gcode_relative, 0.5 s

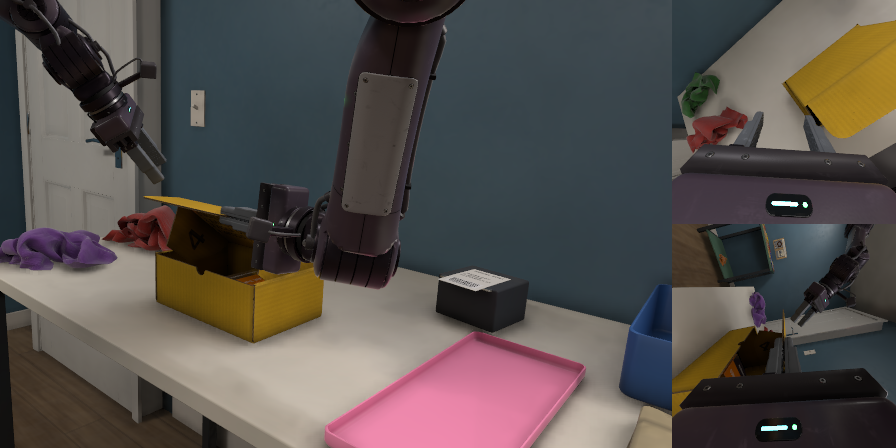R 435 -19 193, -1 100 0, 11 0 99, 2. L 478 230 237, 62 -9 -78, -56 -75 -36, 58. Base. Camera -38 -574 330, 78 60 -19, 62 -78 6

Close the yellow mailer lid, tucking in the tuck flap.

T1 G91 G1 X10.9 Y-0.7 Z-43.2 A0.2 B-38.8 C-0.2 S0.1
T2 G91 G1 X6.3 Y-66.8 Z14.7 A18.0 B10.9 C-24.7 S70.2
